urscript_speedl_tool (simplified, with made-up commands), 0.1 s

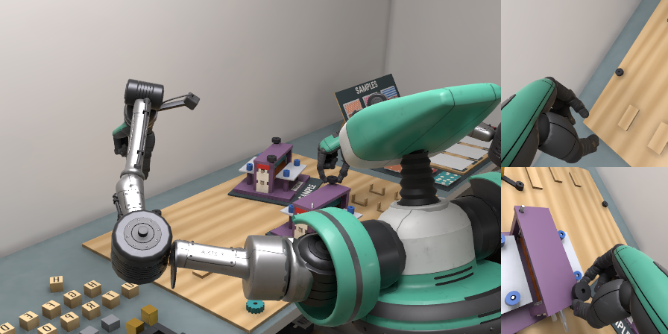R 225 617 1503, 1 100 -1, -100 1 -4, 9, tips 14 30 124, 15 65 124, 6 43 72, -10 41 63, -21 39 57. L -222 515 1281, 0 100 0, 39 0 -92, 15, tips 15 -26 124, 15 -68 126, 7 -44 74, -10 -40 66, -22 -39 60. Base. Camera 1566, 1 37 93, 100 -2 0

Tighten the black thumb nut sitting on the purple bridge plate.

right: speedl(in_tool([0.003, -0.002, -0.003, 0.02, -0.01, 1.91]), a=5)
right: rq_move(255)
right: set_thumb([0.002, 0.010, -0.001])
right: set_index([0.000, 0.000, 0.000])
right: set_middle([0.000, 0.000, -0.011])
right: set_ring([0.000, 0.000, -0.013])
right: set_little([0.003, 0.004, -0.014])
left: speedl(in_tool([0.000, 0.000, 0.000, 0.00, 0.00, 0.00]), a=5)
left: rq_move(214)
left: set_thumb([0.000, 0.000, 0.000])
left: set_index([0.000, 0.000, 0.000])
left: set_middle([0.000, 0.000, 0.000])
left: set_ring([0.000, 0.000, 0.000])
left: set_little([0.000, 0.000, 0.000])
set_base([0.000, 0.000, 0.00])
